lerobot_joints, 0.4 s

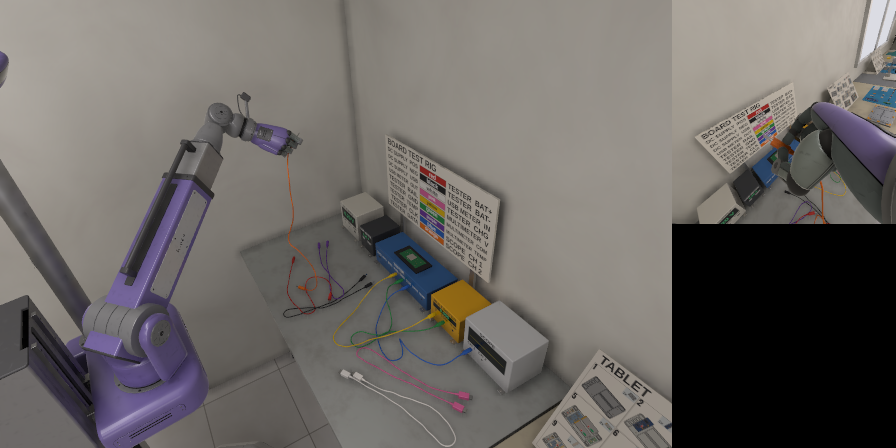R joints -38 119 82 -47 -84 111, 630 262 592, 68 29 -68, 39 -92 0, 0, tips 18 38 105, 19 56 103, 7 33 70, -8 29 64, -17 31 56. Torso joints 697. Base. Camera 169 -811 1098, 38 73 -57, 84 -53 -12
{"j1.pos": -37.6, "j2.pos": 118.7, "j3.pos": 82.3, "j4.pos": -47.4, "j5.pos": -83.9, "j6.pos": 111.3, "grip.pos": 0, "thumb_x.pos": 18.4, "thumb_y.pos": 37.7, "thumb_z.pos": 104.6, "index_x.pos": 19.2, "index_y.pos": 56.3, "index_z.pos": 103.2, "middle_x.pos": 6.7, "middle_y.pos": 32.5, "middle_z.pos": 69.7, "ring_x.pos": -7.5, "ring_y.pos": 29.1, "ring_z.pos": 63.8, "little_x.pos": -17.2, "little_y.pos": 31.1, "little_z.pos": 56.4, "t1.pos": 697.2, "forward.pos": 0.0, "left.pos": 0.0, "turn_left.pos": 0.0}

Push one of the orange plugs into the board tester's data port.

{"j1.pos": -39.1, "j2.pos": 127.8, "j3.pos": 155.7, "j4.pos": -50.6, "j5.pos": -92.6, "j6.pos": 121.0, "grip.pos": 0, "thumb_x.pos": 21.0, "thumb_y.pos": 58.4, "thumb_z.pos": 86.5, "index_x.pos": 23.0, "index_y.pos": 39.6, "index_z.pos": 90.6, "middle_x.pos": 6.7, "middle_y.pos": 32.6, "middle_z.pos": 69.8, "ring_x.pos": -7.7, "ring_y.pos": 28.8, "ring_z.pos": 63.3, "little_x.pos": -16.7, "little_y.pos": 31.2, "little_z.pos": 57.0, "t1.pos": 697.2, "forward.pos": 0.0, "left.pos": -0.1, "turn_left.pos": 0.0}
